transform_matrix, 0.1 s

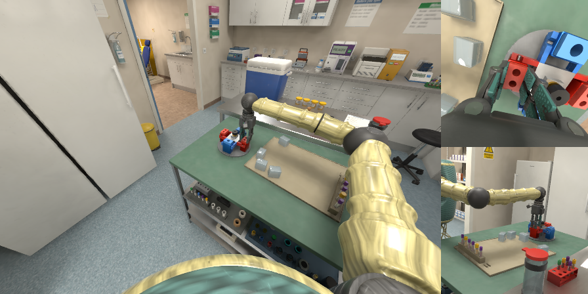R 816 -314 102, -1 -2 -100, 72 70 -2, 32. Base. Head -12 40. Camera 134 -18 637, 75 -15 -64, -20 -98 0
matrix: -0.697 0.717 -0.008 0.816 0.717 0.697 -0.020 -0.314 -0.009 -0.019 -1.000 0.102; gripper: 0.032
base: 0.000 0.000 0.000
head: -0.201 0.694

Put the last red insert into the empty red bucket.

matrix: -0.697 0.717 -0.007 0.816 0.717 0.696 -0.019 -0.314 -0.009 -0.018 -1.000 0.101; gripper: 0.043
head: -0.199 0.694
